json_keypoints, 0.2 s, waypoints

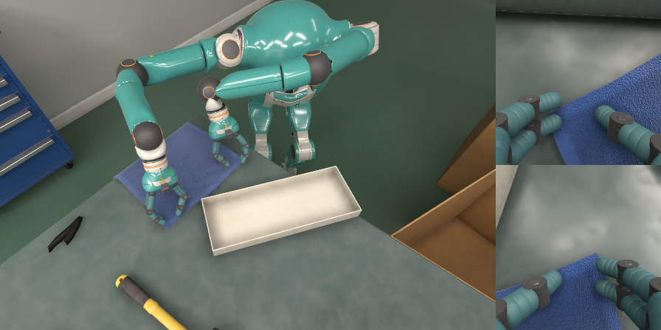R 628 -430 21, 47 7 -88, 40 -90 14, 31, tips 0 -25 145, 12 24 146, -12 24 146. L 452 -239 20, 42 23 -88, 27 -96 -12, 31, tips 0 25 145, 12 -24 146, -12 -24 146. Camera 1039 -243 773, -60 5 -80, 9 100 -1
{"right": {"points": [571.4, -439.3, 126.6, 618.0, -407.1, 17.7, 638.7, -453.6, 25.0], "thumb": [0.0, -24.6, 145.2], "index": [11.5, 24.2, 146.5], "middle": [-11.5, 23.7, 146.1]}, "left": {"points": [402.3, -266.5, 125.9, 459.4, -263.5, 17.3, 445.5, -214.4, 23.5], "thumb": [0.0, 24.7, 145.3], "index": [11.5, -23.9, 146.4], "middle": [-11.5, -23.6, 146.5]}}

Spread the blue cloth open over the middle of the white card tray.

{"right": {"points": [572.4, -439.2, 124.9, 618.6, -406.6, 15.8, 639.8, -454.0, 23.2], "thumb": [0.0, -25.0, 145.4], "index": [11.5, 23.7, 146.4], "middle": [-11.5, 23.8, 146.1]}, "left": {"points": [403.9, -266.1, 122.4, 460.8, -263.2, 13.6, 446.6, -213.0, 20.2], "thumb": [0.0, 25.7, 145.3], "index": [11.5, -23.5, 146.4], "middle": [-11.5, -24.6, 146.5]}}
